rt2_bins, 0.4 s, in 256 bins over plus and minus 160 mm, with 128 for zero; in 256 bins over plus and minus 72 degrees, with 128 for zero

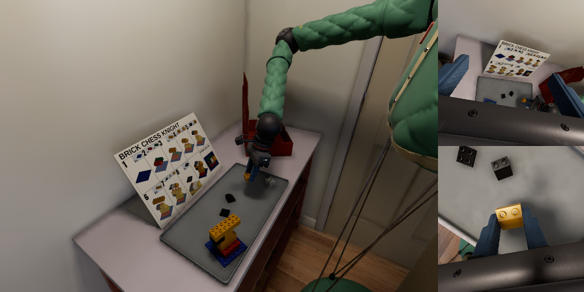R 528 48 926, 21 21 -96, 72 -69 1, 30. L 608 543 1471, 65 -41 -64, -15 -89 42, 110. Camera 264 651 1437, 48 -72 -50, -85 -53 -4

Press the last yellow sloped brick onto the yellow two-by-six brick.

0 111 205 150 128 128 152 255 128 127 128 128 128 128 0
